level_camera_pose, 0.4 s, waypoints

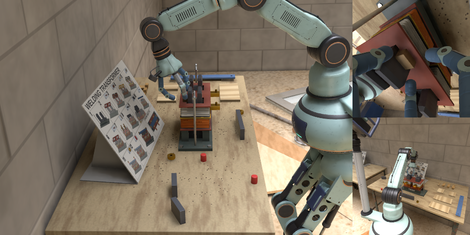R -10 625 1511, 35 94 0, -39 14 91, 54, tips 0 -36 146, 26 15 146, -34 19 146. Base. Camera 802, -2 43 90, 100 4 0
R497656628535594500461514591054t500500500i500500500m500500500 B500500500

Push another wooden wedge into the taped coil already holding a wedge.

R490656645517598507464499593047t500504500i499499500m507497500
